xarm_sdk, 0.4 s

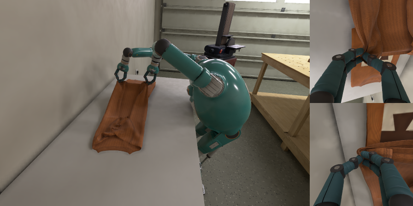R 719 -84 129, 35 0 -94, -94 1 -35, 0, tips 0 -4 144, 12 6 145, -12 8 146. L 477 -87 128, 25 0 -97, 97 0 25, 0, tips 0 11 144, 12 -2 146, -12 -2 146. Base. Camera 279 1103 622, 10 -87 -49, -99 -14 4
right.set_servo_cartesian([719.3, -83.8, 129.0, -159.3, 0.1, -90.6])
right.set_gripper_position(0)
right.move_thumb(0.0, -4.1, 144.4)
right.move_index(11.5, 6.3, 145.1)
right.move_middle(-11.5, 8.0, 146.4)
left.set_servo_cartesian([477.5, -87.2, 128.1, 165.5, -0.3, 90.0])
left.set_gripper_position(0)
left.move_thumb(0.0, 10.8, 144.4)
left.move_index(11.5, -2.0, 145.8)
left.move_middle(-11.5, -1.7, 146.4)
base.move(0.0, 0.0, 0.0)

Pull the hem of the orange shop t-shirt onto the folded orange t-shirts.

right.set_servo_cartesian([719.8, -84.7, 128.7, -159.3, 0.2, -90.6])
right.set_gripper_position(3)
right.move_thumb(0.0, 20.9, 127.7)
right.move_index(11.5, -11.6, 135.2)
right.move_middle(-11.5, -13.7, 134.9)
left.set_servo_cartesian([477.7, -88.1, 127.9, 165.6, -0.4, 90.0])
left.move_thumb(0.0, -14.2, 130.2)
left.move_index(11.5, 17.1, 134.6)
left.move_middle(-11.5, 20.1, 133.9)
base.move(0.4, -63.5, 0.1)
